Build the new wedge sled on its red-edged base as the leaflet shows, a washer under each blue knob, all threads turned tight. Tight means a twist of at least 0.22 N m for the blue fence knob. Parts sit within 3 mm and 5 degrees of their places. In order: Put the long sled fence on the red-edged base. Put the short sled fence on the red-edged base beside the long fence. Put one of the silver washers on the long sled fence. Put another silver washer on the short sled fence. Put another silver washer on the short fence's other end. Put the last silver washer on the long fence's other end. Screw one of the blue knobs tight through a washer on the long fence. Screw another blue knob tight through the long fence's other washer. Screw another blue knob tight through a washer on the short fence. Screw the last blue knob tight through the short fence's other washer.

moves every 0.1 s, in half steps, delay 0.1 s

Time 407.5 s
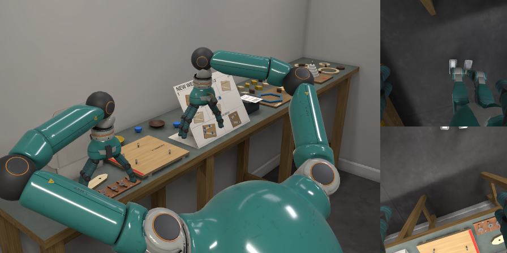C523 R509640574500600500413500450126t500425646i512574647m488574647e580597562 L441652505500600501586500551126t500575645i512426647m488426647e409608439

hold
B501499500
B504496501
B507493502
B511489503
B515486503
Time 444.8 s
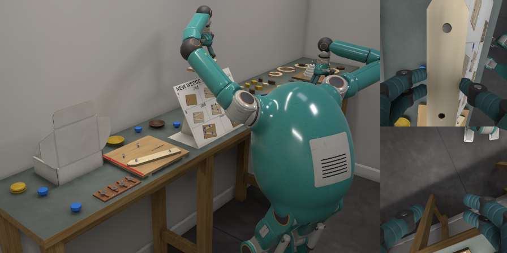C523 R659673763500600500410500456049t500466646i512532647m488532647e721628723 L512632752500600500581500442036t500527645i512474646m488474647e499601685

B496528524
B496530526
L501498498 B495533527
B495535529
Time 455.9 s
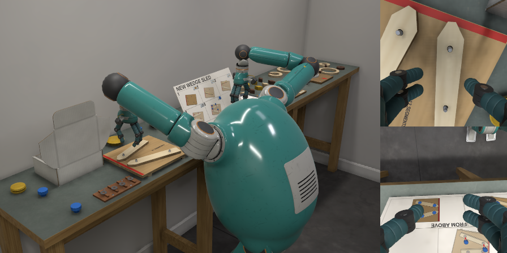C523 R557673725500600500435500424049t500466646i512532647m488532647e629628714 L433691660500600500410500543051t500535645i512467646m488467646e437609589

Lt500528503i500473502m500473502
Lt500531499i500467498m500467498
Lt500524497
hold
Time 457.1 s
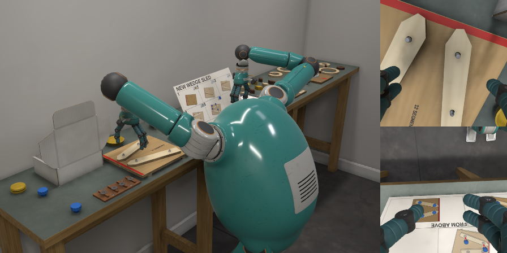C523 R557673726500600500435500424049t500466646i512532647m488532647e629628714 L436692655500600500410500544106t500562646i512439647m488439647e436607585

L539506427500504500500t500494500i500512500m500512500e500480441
L537506426t500494500i500512497m500512497e502482441
L535506426499504497500t500493500i500512493m500512493e501488439
L530504424499506497500t500492500i500513486m500513486
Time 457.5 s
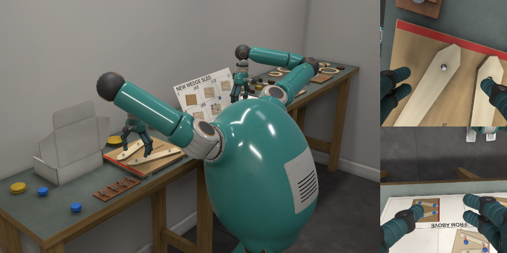C523 R557673725500600500435500424049t500466646i512532647m488532647e629628714 L444693639499600500411499546084t500555646i512453646m488454646e436603572

L525504420500506500500t500491498i500512487m500512487
L520506420500506500500t500491494i500511491m500511491
L512506419498506499500t500491491i500510496m500510496e493530413
L497506418498506499500t500490488i500503499m500503499
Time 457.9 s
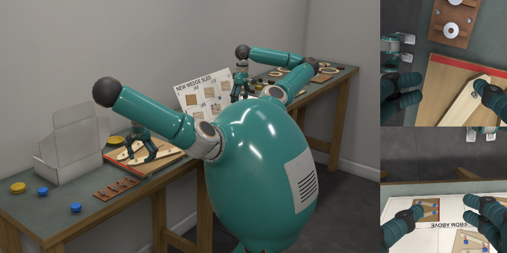C523 R557673725500600500435500424049t500466646i512532647m488532647e629628714 L450694622500600501413499550057t500544643i512470632m488470632e436604556

L484506420498508499500t500488489i500504500m500504500
L468504429498510499500t500490493
L453502436498510499500t500493497
L439502446500508500500t500494499
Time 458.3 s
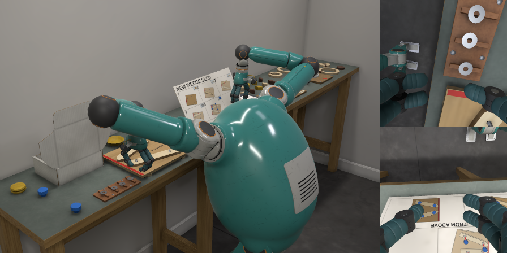C523 R557673725500600500435500424049t500466646i512532647m488532647e629628714 L446695605500600500417500555038t500530630i512475631m488475631e436612535

L431500454500508500500t500503503i500503499m500503499
L426502458498510499500t500498500i500501500m500501500
L427504461500510500500m500499500
L429508462499508502500i500499500m500499500
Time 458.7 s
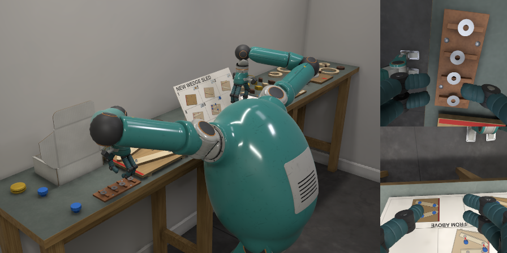C523 R557673725500600500435500424049t500466646i512532647m488532647e629628714 L432696594501600500420500561033t500528631i512478630m488478630e440619522

L436512464499508502500i500499500
L461520478t500499500
L486524491
L498516499
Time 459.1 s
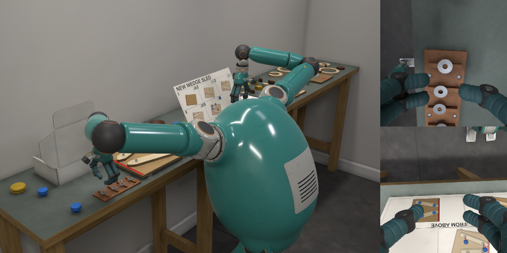C523 R557673725500600500435500424049t500466646i512532647m488532647e629628714 L419698587501600500424500565031t500525629i512477630m488477630e442622518

hold
hold
hold
L498508499
L496518499
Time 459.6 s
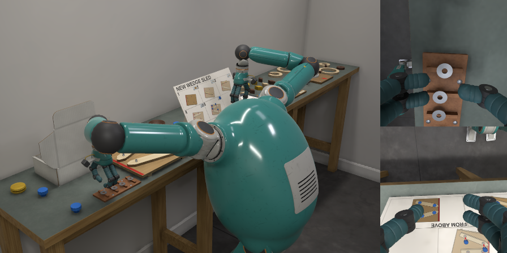C523 R557673725500600500435500424049t500466646i512532647m488532647e629628714 L419700587500600500424500565031t500525630i512477630m488477630e441623519

L495526496
L495528496
L497526497
L498520499
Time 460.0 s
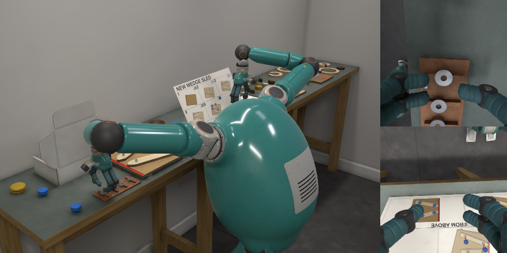C523 R557673725500600500435500424049t500466646i512532647m488532647e629628714 L418705587500600500424500565031t500525630i512477630m488477630e441623519

L500516500
L500514500
hold
hold
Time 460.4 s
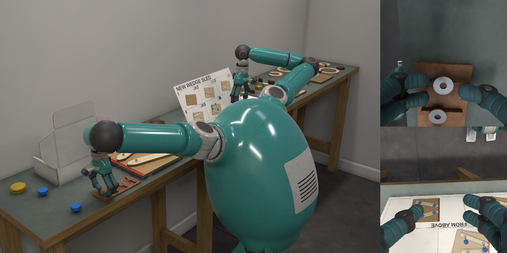C523 R557673725500600500435500424049t500466646i512532647m488532647e629628714 L418709586500600500424500565031t500525630i512477630m488477630e440623521

Lt500496500i500504500m500504500
L500502500t500495500i500505500m500505500
Li500505500
Lt500497500i500505500m500505500
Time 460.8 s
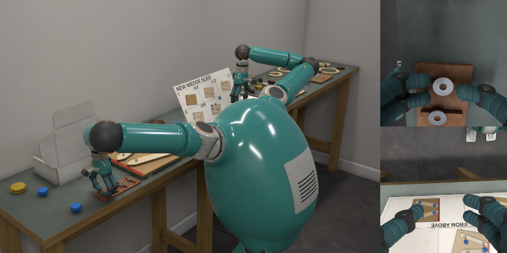C523 R557673725500600500435500424049t500466646i512532647m488532647e629628714 L418710587500600500424500565025t500522629i512479631m488479630e440623521

Li500505500m500505500
Lt500498500i500505500m500505500
Lt500497500i500505500m500505500
Lt500496500i500505500m500505500
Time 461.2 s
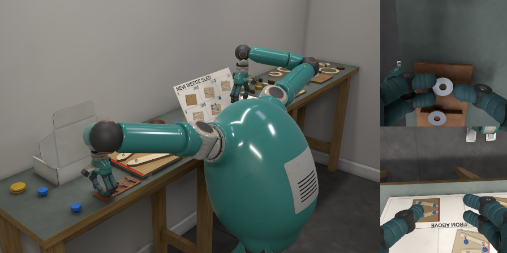C523 R557673725500600500435500424049t500466646i512532647m488532647e629628714 L418710587500600500424500565017t500519629i512485631m488485630e440623521

Lt500501500i500501500m500501500
Lt500499499i500502499m500502499
L500502500t500497498i500502498m500502498
Lt500496498i500503498m500503498
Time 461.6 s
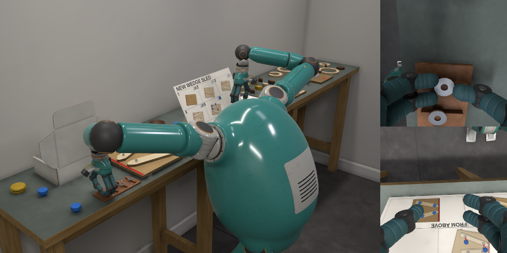C523 R557673725500600500435500424049t500466646i512532647m488532647e629628714 L418710586500600500424500565015t500519629i512487631m488486631e440623521

Lt500496499i500503499
hold
hold
L500488500
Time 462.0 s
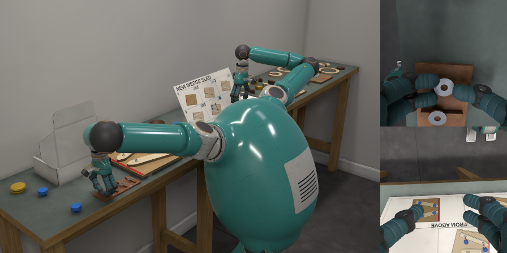C523 R557673725500600500435500424049t500466646i512532647m488532647e629628714 L418710586500600500424500565014t500518629i512487631m488486631e440623521

L502474501
L504450508500502500500
L509436522500504500500
L528446557500508500500
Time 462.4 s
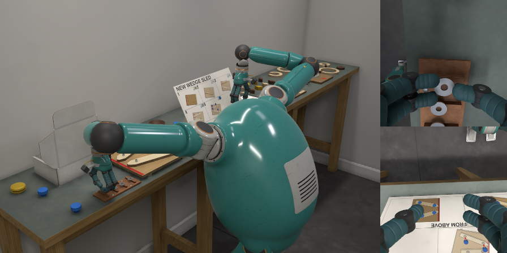C523 R557673725500600500435500424049t500466646i512532647m488532647e629628714 L418704587500600500424500565014t500518630i512488631m488486631e441623519

L546468591500512500500
L553486606498514499500
L556496609498514499500
L555500607501514498500e473470609
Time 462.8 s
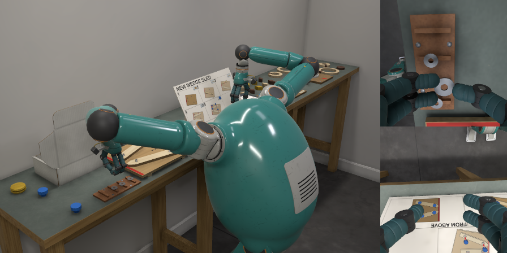C523 R557673725500600500435500424049t500466646i512532647m488532647e629628714 L427696604500600500430500571014t500518630i512488631m488486631e435617533

L557500608503514499500e482474615
L555500607502514501500e490478616
L553502606502514501500e496490618
L548506596500514500500e503492605
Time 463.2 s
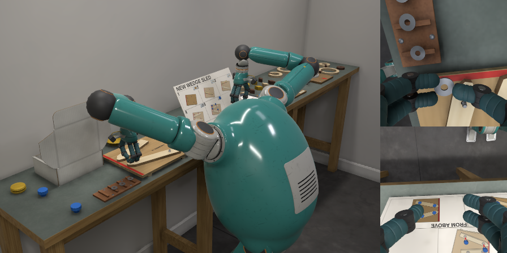C523 R557673725500600500435500424049t500466646i512532647m488532647e629628714 L439696627500600499437500578014t500518630i512488631m488486631e431612558

L539514576501510498500
L524518545503506499500
L507522515
L500516500
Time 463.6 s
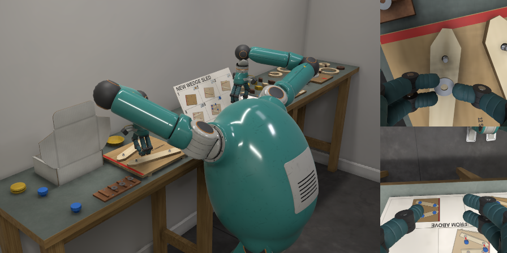C523 R557673726500600500435500424049t500466646i512532647m488532647e629628714 L448698643500600499444501583014t500518630i512488631m488486631e432612576

hold
L500500500
hold
L498500499
L493502495
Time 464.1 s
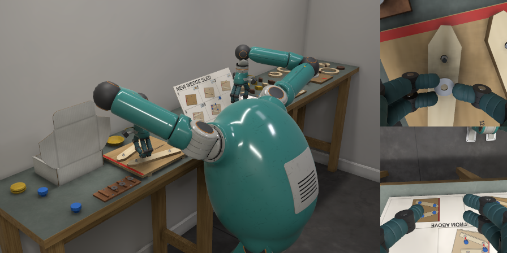C523 R557673726500600500435500424049t500466646i512532647m488532647e629628714 L448700644500600500444500583014t500518630i512488631m488486631e431613577

L487504489t500496498i500501500
L478506484
L475506480
L480508484
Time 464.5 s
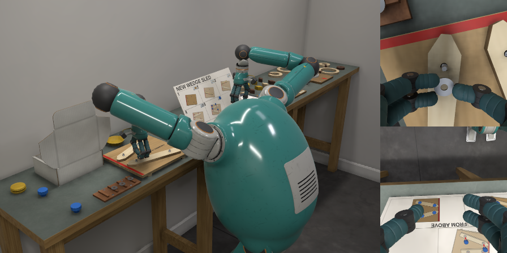C523 R557673726500600500435500424049t500466646i512532647m488532647e629628714 L445701642500600500444500583014t500518630i512487631m488486631e431614574

L490508492
L497506497
L498502499499500502500
hold
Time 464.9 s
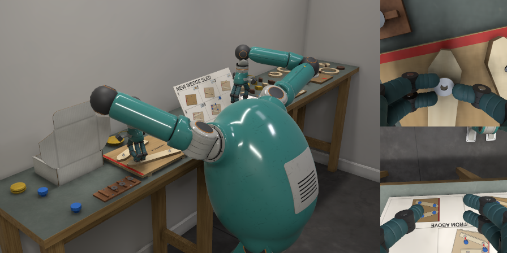C523 R557673725500600500435500424049t500466646i512532647m488532647e629628714 L442702640500600500444500583014t500518630i512487631m488486631e430615572

hold
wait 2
L499502502
L499506502
L500508500
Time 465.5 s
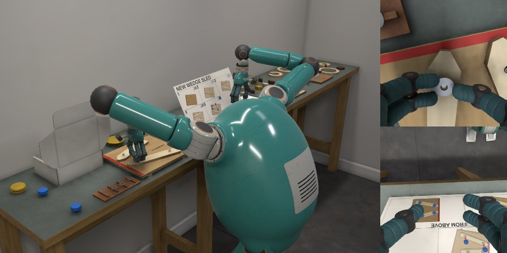C523 R557673725500600500435500424049t500466646i512532647m488532647e629628714 L442703640500600500444500583014t500518630i512487631m488486631e430615572

L500510500
L500510500
L500510500501500498500
L500508500
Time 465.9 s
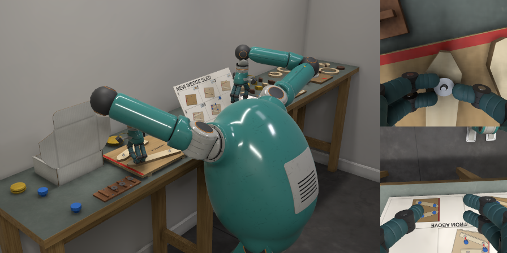C523 R557673725500600500435500424049t500466646i512532647m488532647e629628714 L442705640500600500444500583014t500518630i512487631m488486631e430616573

L500506500
L500500500
hold
hold
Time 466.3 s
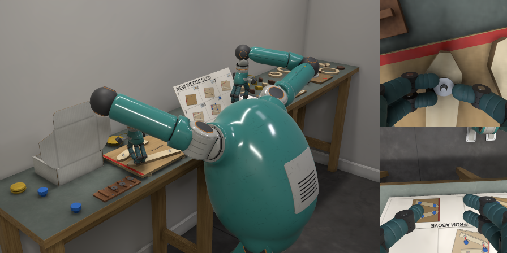C523 R557673725500600500435500424049t500466646i512532647m488532647e629628714 L442705640500600500444500583014t500518630i512487631m488486631e429616573

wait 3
Lt500498499i500501500m500502500
Lt500501500i500501500m500501500
Lt500502500i500498500m500498500
Lt500503500i500497500m500497500
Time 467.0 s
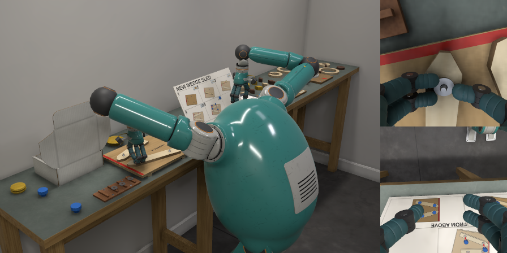C523 R557673725500600500435500424049t500466646i512532647m488532647e629628714 L442705640500600500444500583014t500518630i512487631m488486631e429616573

Lt500504500i500495500m500495500
Lt500505500i500492500m500494500
Lt500503500i500494500
L501498498
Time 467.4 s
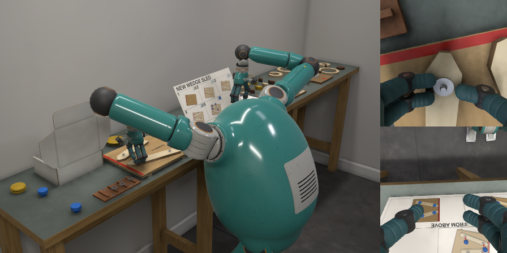C523 R557673725500600500435500424049t500466646i512532647m488532647e629628714 L442705640500600500444500583023t500522630i512483631m488482631e429616573

L501488498
L501476498t500501500i500497500m500497500
L496462488499498502500
L488456468499494502500
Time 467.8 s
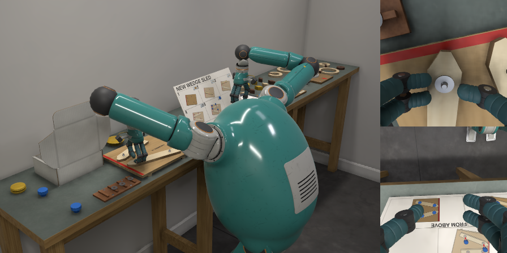C523 R557673725500600500435500424049t500466646i512532647m488532647e629628714 L442703639500600500444500583028t500524629i512479631m488479631e430615572

L479466435500488500500
L468484406501484498500
L462494393500482500500
L465500392498482499500e519510388
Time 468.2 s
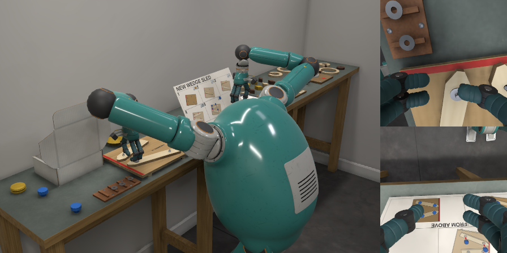C523 R557673726500600500435500424049t500466646i512532647m488532647e629628714 L438696627500600500437500578031t500524629i512477631m488477631e431613556

L466502394498482499500
L466504399498482499500
L469512410498486499500
L476518432500490500500
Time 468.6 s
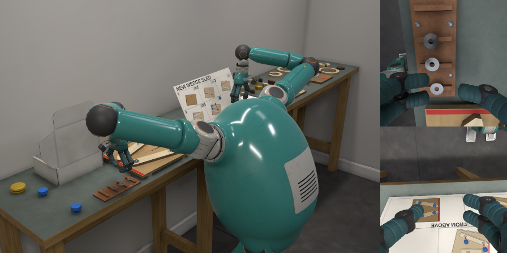C523 R557673726499600500435500424049t500466646i512532647m488532647e629628714 L430696604500600500427500569031t500524629i512477631m488476631e436618532

L488522464499494502500
L498522489
hold
L499504502
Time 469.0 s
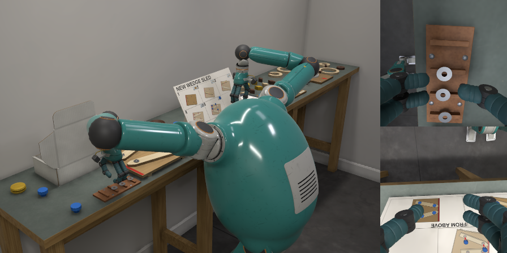C523 R557673725500600500435500424049t500466646i512532647m488532647e629628714 L427700594500600500424500565031t500524629i512477631m488476631e439621523

hold
hold
L500508500
L499518502
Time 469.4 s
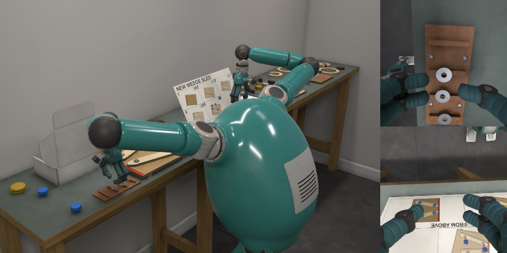C523 R557673725500600500435500424049t500466646i512532647m488532647e629628714 L427701594500600500424500565031t500524629i512477631m488476631e438621524

L499526502
L499528502
L502524501
L502518501
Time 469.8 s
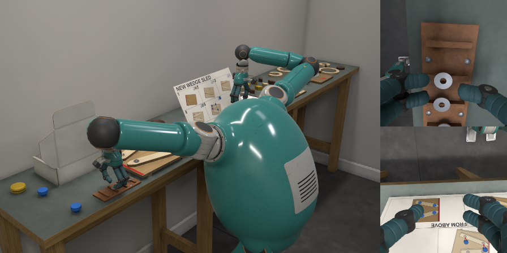C523 R557673725500600500435500424049t500466646i512532647m488532647e629628714 L426706594500600500424500565031t500524629i512477631m488476631e437622525

L500516500
L500514500
L500508500
hold
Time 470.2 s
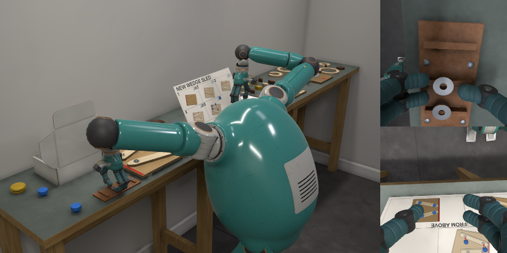C523 R557673725500600500435500424049t500466646i512532647m488532647e629628714 L427710595500600500424500565031t500524629i512477631m488476631e436623526

Lt500495500i500504500m500505500
Lt500494500i500505500
Li500505500m500505500
Lt500497500i500505500m500506499
Li500505500
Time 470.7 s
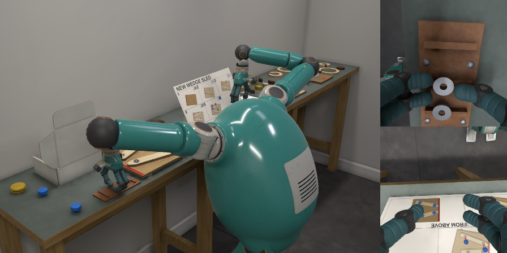C523 R557673725500600500435500424049t500466646i512532647m488532647e629628714 L427710595500600500424500565021t500519629i512481630m488481631e436623526

Lt500498500i500505500m500505500
Lt500497500i500505500m500505500
Lt500499500i500502500m500505500
Lt500500499i500501499m500501499
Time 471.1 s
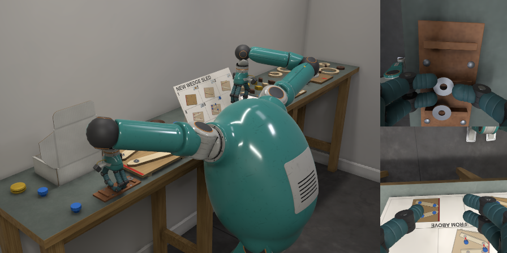C523 R557673725500600500435500424049t500466646i512532647m488532647e629628714 L427710595500600500424500565015t500518630i512485631m488486631e436623526

Lt500498498i500502498m500502498
Lt500497498
Lt500496499i500503499m500502499
hold
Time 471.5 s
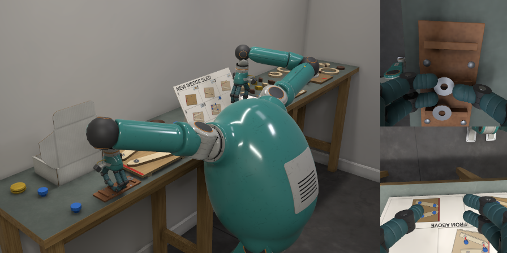C523 R557673725500600500435500424049t500466646i512532647m488532647e629628714 L427710595500600500424500565015t500518629i512485630m488487630e436623526

hold
L500490500i500504499m500503499
L500474500
L499450508
